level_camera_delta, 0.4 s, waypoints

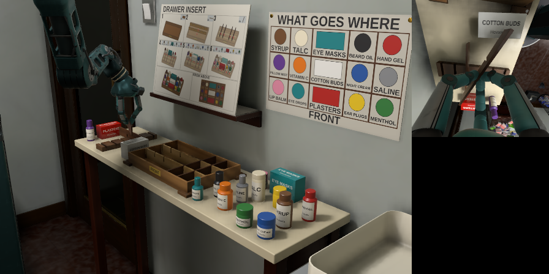R -286 414 1489, 0 100 0, -96 0 -28, 1, tips 0 -12 153, 6 3 150, -6 3 150. Base. Camera 1335, 0 31 95, 100 1 0

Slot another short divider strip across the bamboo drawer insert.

R570501420500557500513t500523487i479488484m521488484 B500500500
